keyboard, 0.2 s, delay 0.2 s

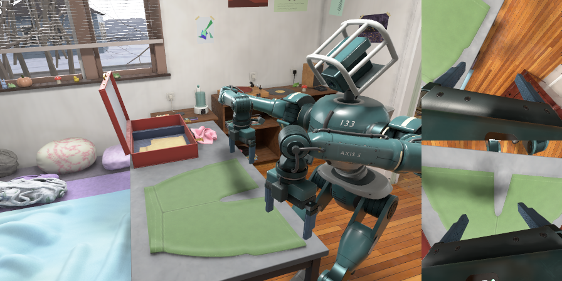R 100 493 965, 0 100 0, 55 0 -84, 110. L 167 453 528, 0 100 0, 55 0 -84, 110. Base. Camera 666, -2 40 92, 100 5 0

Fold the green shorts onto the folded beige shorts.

B 5 6 0.2
